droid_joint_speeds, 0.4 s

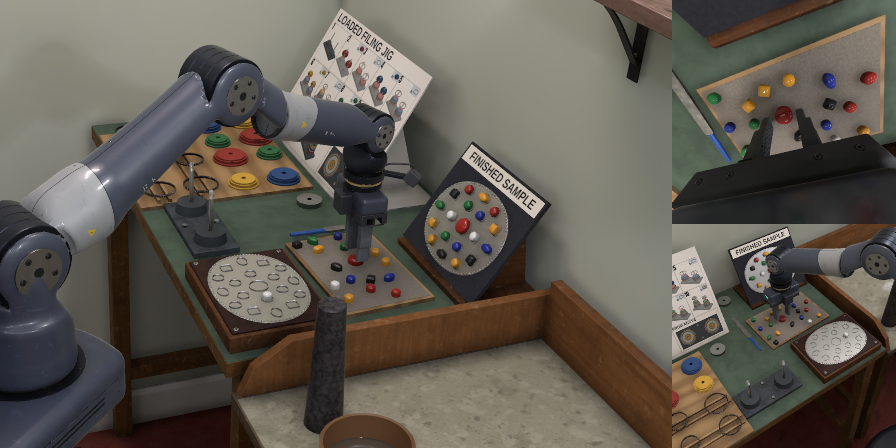R joints 23 69 40 0 71 20, 645 -253 38, 0 0 -100, -69 -72 0, 35. Torso joints 505. Camera -943 -818 972, 83 32 -47, 39 -92 7

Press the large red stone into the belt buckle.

[0.00, 0.02, 0.00, 0.00, -0.03, 0.00, 0.68, 0.000]
